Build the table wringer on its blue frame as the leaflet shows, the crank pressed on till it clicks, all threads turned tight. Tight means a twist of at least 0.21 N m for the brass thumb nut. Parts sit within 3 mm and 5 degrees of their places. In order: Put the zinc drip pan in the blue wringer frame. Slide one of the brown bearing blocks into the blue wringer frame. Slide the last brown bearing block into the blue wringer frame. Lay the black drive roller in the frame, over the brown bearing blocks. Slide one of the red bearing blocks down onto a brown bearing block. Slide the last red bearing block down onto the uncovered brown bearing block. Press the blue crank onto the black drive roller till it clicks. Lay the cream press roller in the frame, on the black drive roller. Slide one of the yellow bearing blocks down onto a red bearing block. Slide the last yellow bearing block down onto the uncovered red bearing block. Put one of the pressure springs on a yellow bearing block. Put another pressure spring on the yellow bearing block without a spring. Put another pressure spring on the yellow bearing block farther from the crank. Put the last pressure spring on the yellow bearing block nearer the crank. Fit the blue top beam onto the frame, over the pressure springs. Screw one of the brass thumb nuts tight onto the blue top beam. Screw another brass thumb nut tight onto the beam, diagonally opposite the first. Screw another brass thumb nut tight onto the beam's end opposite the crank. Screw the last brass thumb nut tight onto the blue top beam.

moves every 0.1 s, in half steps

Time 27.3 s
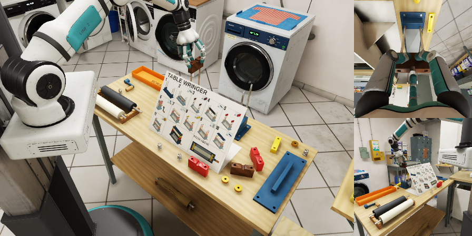C542 R518650522527593476595471495065t500479647i519494647m532541649r471540646l449482649e450551457

R496580498
R496590498
R497590497
R497586497
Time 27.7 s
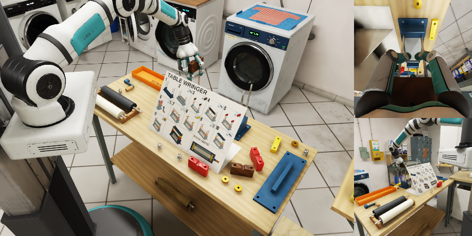C542 R518666522527593476596471495061t500479647i519494647m526536649r471540646l455485649e452561461

R496590498m498497500l505502500
R494618500m497496500r504495501
R496620500m495494499
R497558501m491492498r500498501l506503500
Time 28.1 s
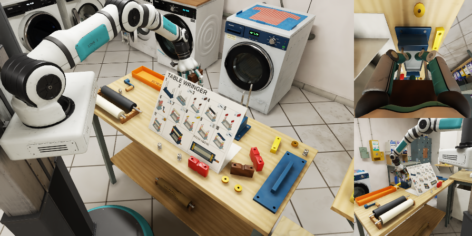C542 R518686522527593476596471494063t500479647i519494647m526535649r466542646l456485649e454574463

R496528499m493494498r502501500l507504499
R496514499l508504499
R496506498m495495499r501501500
hold
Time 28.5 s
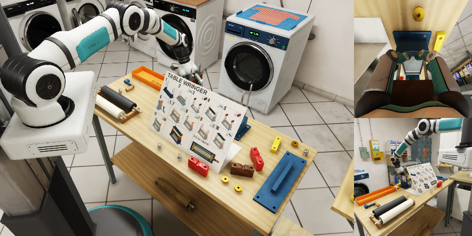C542 R518690522527593477596471494063t500479647i519494647m526533648r466544646l456485650e454577464

Rr500500501l508503499
hold
Rm507509500l488496500
Rm509513502l485495501
Rm509513501r501499500l485496500
Rm509513500l485495499
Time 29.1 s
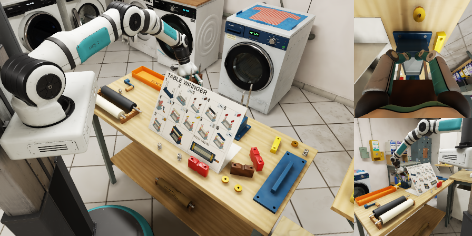C542 R518691522527593477596471495072t500479647i519494647m533543650r465545647l444480651e454577464

Rm507510499l492498499
Rl497499500
Rm503504499
hold
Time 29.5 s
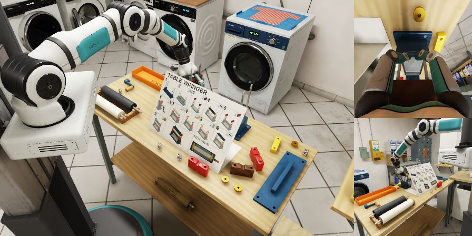C542 R518691522527593477596471495079t500479647i519494647m540552649r465545647l437478650e454577464

hold
hold
R492478503
R485458509
R479432515
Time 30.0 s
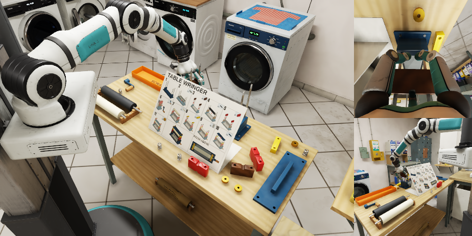C542 R517687523527593477596471495080t500479647i519494647m541554649r465545647l438479650e453574464

R474416517m499500499l499500499
R471394518500498500500l498500498
R472384515501496503500m499501499l497500498
R486380497503488503500m500501499l498500498
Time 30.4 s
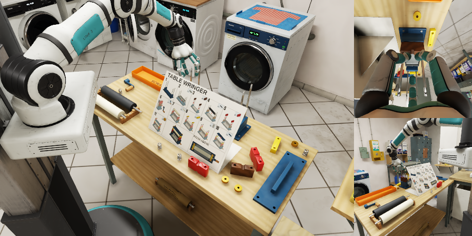C542 R511666528527594478596471497080t500479647i519494647m540554648r466545647l437479649e448560462

R506384470502478505500
R526394441506472507500
R539412419508472507500
R549436399510476508500l500501499
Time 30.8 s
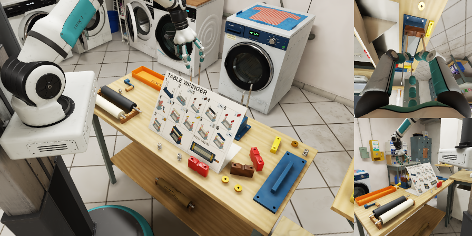C542 R516643517527596487596475514080t500479647i519494647m540554647r466545647l436479647e447537449

R554456388512482507500
R558476383514488508500
R560488380514492508500
R560498380514496508500
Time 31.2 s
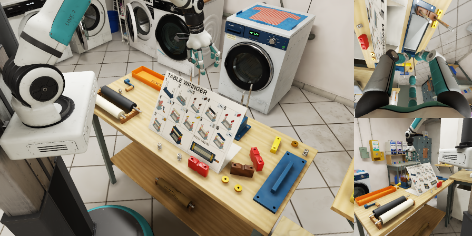C542 R527638496522597498595479521080t500479647i519494647m540554647r466545647l436480647e451525432

R558504379515498506500
R558506379513498505500
R560506380513498505500
R560508380514498508500
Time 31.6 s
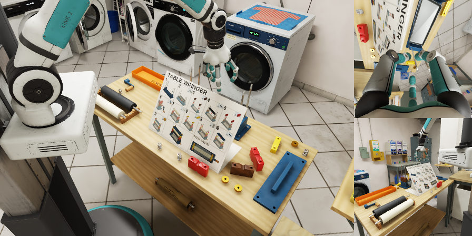C542 R542639467517598511596481521080t500479647i519494647m540554647r466545647l436480647e457521418

R560508380514498508500
R560508380515498506500
R557512381513496505500
R554524382513494505500
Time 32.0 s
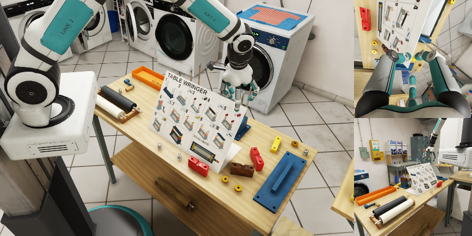C542 R554641444512597521597484521080t500479647i519494647m540554647r466545647l436480647e466525405

R549540384512490503500
R542560392511484500500
R533578403510480497500
R522598420507476494500
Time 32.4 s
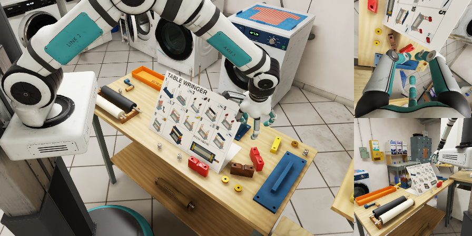C542 R564652421507595530595484528080t500479647i519494647m540554647r466545647l436480647e477536394

R508610437505472489500
R496618455501470487500
R491618468499470487500
R489606478499472487500
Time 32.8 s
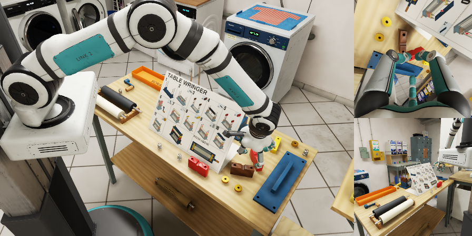C542 R566680408507594535583476549080t500479647i519494647m540554647r466545647l436480647e487551388

R489586485498478488500
R491562490499484493500
R492540493498488495500
R495518496
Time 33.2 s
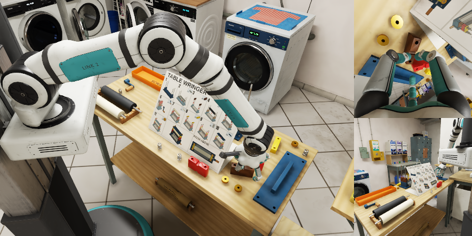C542 R564695405507593535574472561080t500479647i519494647m540554647r466545647l436480647e490561386

R497504497501500498500
R498498499
hold
hold
